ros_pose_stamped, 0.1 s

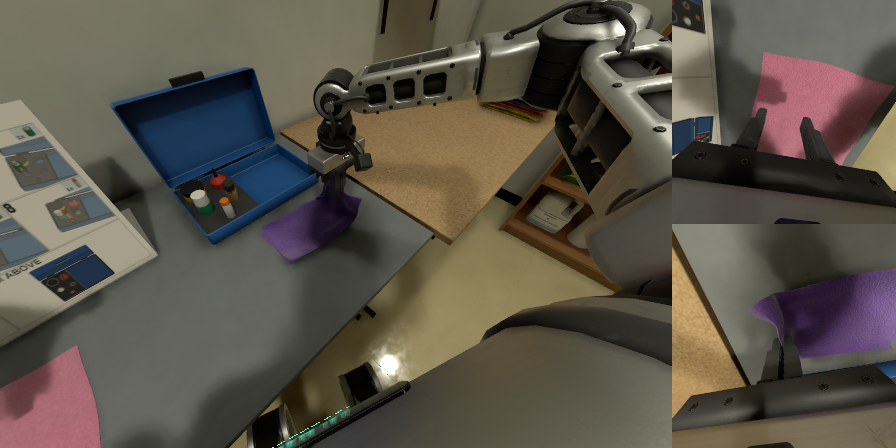R 479 -191 831, 1 -2 -100, -36 93 -2, 3. L 289 365 873, 0 0 -100, -94 -33 0, 48. Base. Head -23 50. Camera 111 -30 1198, 59 -25 -77, -39 -92 0
right_pose: {position: {x: 0.4794, y: -0.1906, z: 0.8315}, orientation: {x: -0.182, y: 0.983, z: -0.009, w: 0.002}}
right_gripper: {position: 0.0034}
left_pose: {position: {x: 0.2892, y: 0.3654, z: 0.8729}, orientation: {x: 0.817, y: -0.577, z: 0.001, w: 0.001}}
left_gripper: {position: 0.0479}
base: {forward: 0.0000, left: 0.0000, turn_left: 0.000}
head: {pan: -0.403, tilt: 0.872}

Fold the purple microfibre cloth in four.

right_pose: {position: {x: 0.4677, y: -0.1600, z: 0.8555}, orientation: {x: -0.182, y: 0.980, z: -0.085, w: 0.014}}
right_gripper: {position: 0.0000}
left_pose: {position: {x: 0.2891, y: 0.3654, z: 0.8724}, orientation: {x: 0.817, y: -0.577, z: 0.002, w: 0.001}}
base: {forward: 0.0000, left: -0.0001, turn_left: 0.000}
